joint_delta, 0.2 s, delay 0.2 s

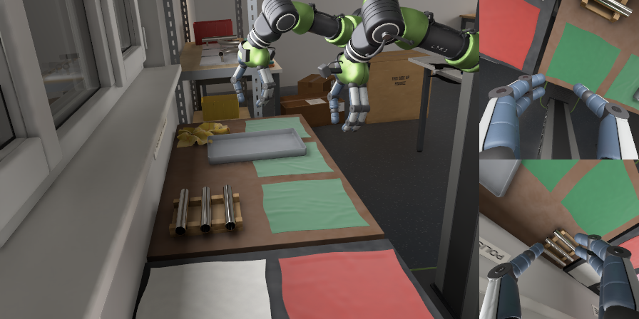R joints -31 20 89 -38 -86 -112, 591 2 1076, 12 5 -99, -77 63 -6, 48, tips 0 -33 146, 12 32 147, -12 32 147. L joints 11 -15 127 40 -96 103, 400 211 1061, 15 3 -99, 29 -96 1, 43, tips 0 31 146, 12 -30 147, -12 -30 147. Torso joints 821. Base. Camera 669 1107 1370, -3 -92 -39, -100 6 -7

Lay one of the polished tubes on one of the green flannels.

R476591396569580344501t500500500i500500500m500500500 L538487552479503627501t500500500i500500500m500500500 B500500500
